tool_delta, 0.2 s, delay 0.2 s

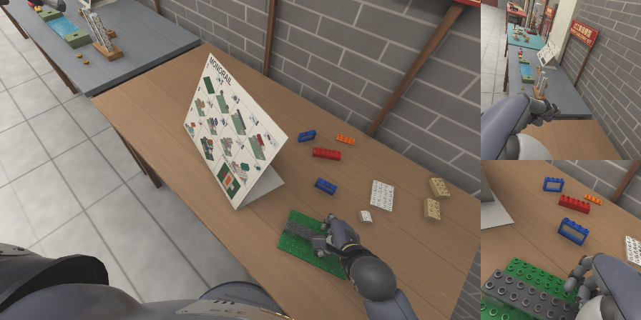R 217 643 183, -27 96 12, 43 1 90, 24, tips 16 19 106, 16 74 108, 6 43 74, -10 41 63, -22 40 58. L -278 121 370, 54 56 63, 72 8 -69, 96, tips 15 12 123, 21 -106 124, 4 -106 125, -13 -107 122, -28 -104 102. Base. Head 13 55. Camera 681, 0 82 57, 100 0 0

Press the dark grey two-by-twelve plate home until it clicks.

R499527499490486498501t500500500i500500500m500501499r500500503l501499501 L500500500
